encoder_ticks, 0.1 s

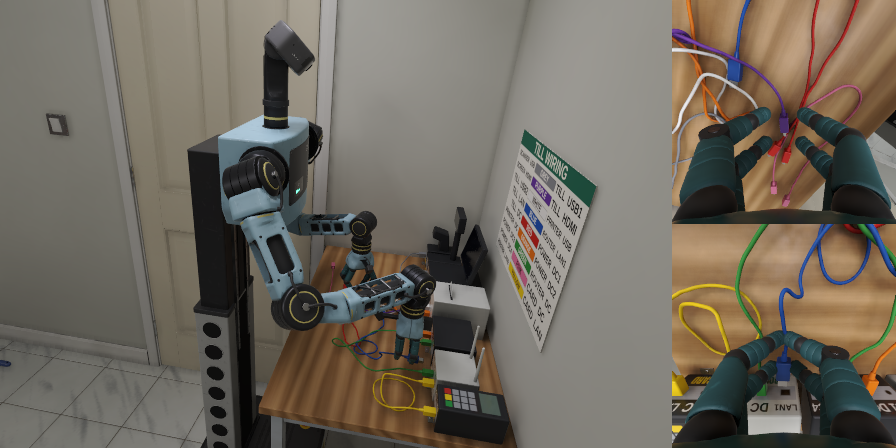R joints 26 25 -44 90 35 -93 -51, 447 -157 58, -1 0 -100, 0 100 0, 0, tips 19 -4 131, 19 6 131, -19 12 131, -19 -14 130. L joints -20 -8 -23 121 -16 -104 41, 291 100 75, 0 1 -100, -90 -43 -1, 26, tips 18 21 131, 19 -21 131, -19 -21 131, -19 21 131. Torso joints 870. Base. Camera 367 -1021 798, -13 90 -41, 98 17 6
2340,2335,1549,3076,2449,987,1465,0,19,-4,131,19,6,131,-19,12,131,-19,-14,130,1816,1957,1786,3428,1869,861,2511,26,18,21,131,19,-21,131,-19,-21,131,-19,21,131,870,0,0,2048

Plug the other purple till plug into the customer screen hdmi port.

2350,2325,1546,3041,2445,1007,1452,0,19,26,110,19,-34,98,-19,-28,101,-19,26,102,1815,1957,1785,3429,1869,861,2511,26,18,21,131,19,-21,131,-19,-22,131,-19,21,131,870,0,0,2048
